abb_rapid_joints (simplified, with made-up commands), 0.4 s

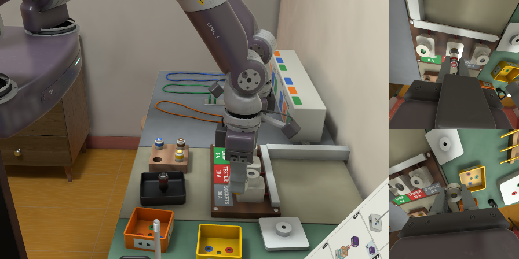R joints -5 47 20 80 0 32 -167, 514 -151 137, 1 0 -100, -14 -99 0, 35. L joints -17 61 15 60 0 44 17, 551 34 118, -1 0 -100, 0 -100 0, 20. Torso joints 809. Base. Camera 453 -812 620, -3 87 -49, 100 4 1
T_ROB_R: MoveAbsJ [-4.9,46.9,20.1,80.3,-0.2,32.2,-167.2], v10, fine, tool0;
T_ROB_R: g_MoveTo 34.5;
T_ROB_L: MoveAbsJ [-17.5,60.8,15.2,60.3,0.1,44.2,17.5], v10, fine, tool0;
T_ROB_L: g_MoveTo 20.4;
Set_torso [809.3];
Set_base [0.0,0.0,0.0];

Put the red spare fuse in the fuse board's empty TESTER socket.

T_ROB_R: MoveAbsJ [-4.9,46.9,20.1,80.3,-0.2,32.3,-167.2], v10, fine, tool0;
T_ROB_R: g_MoveTo 24.8;
T_ROB_L: MoveAbsJ [-17.5,61.7,15.2,59.6,0.1,43.7,17.4], v10, fine, tool0;
T_ROB_L: g_MoveTo 0.4;
